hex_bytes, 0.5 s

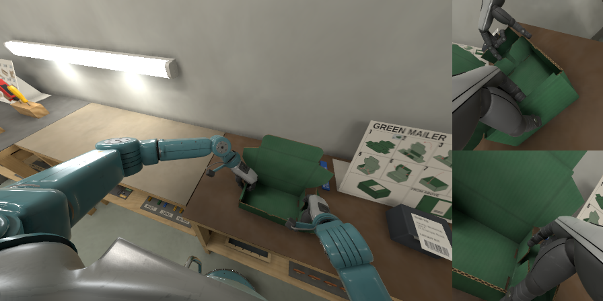R 258 520 199, -6 98 18, 53 -12 84, 66, tips 15 -12 123, 16 96 126, 6 43 74. L 82 548 305, 7 100 -2, -92 7 38, 1, tips 15 -34 124, 17 -54 123, 7 -46 60. Base. Head 19 47. Camera 587, 0 73 68, 100 0 0

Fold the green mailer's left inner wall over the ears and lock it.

8008008008008008005258008008007FF7FE8008008008007F3808879800800800FFF8017EF7FE80780F7FF800800800800800800800800
